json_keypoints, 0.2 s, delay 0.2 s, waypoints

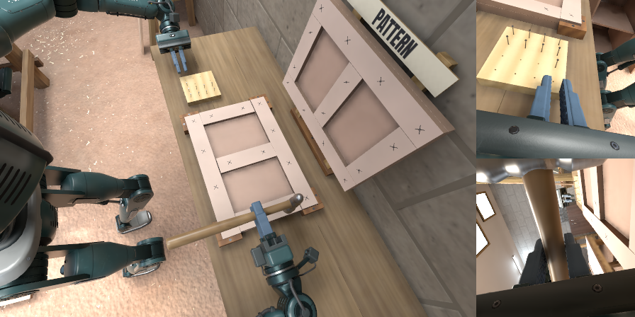R 521 -205 128, 1 100 0, 0 0 -100, 23. L 475 358 47, -1 -88 -48, -100 1 0, 13. Base. Camera 417 -295 646, 19 39 -90, 94 -34 5
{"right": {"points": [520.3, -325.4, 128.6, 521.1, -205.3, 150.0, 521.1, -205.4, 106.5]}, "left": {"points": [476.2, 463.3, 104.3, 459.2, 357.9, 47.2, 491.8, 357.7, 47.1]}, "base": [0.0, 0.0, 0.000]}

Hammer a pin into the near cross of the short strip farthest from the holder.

{"right": {"points": [519.7, -325.4, 130.1, 520.7, -205.3, 139.4, 520.8, -205.5, 119.0]}, "left": {"points": [476.8, 448.7, 101.8, 459.3, 343.6, 44.3, 492.0, 343.3, 44.2]}, "base": [0.2, -0.1, 0.000]}
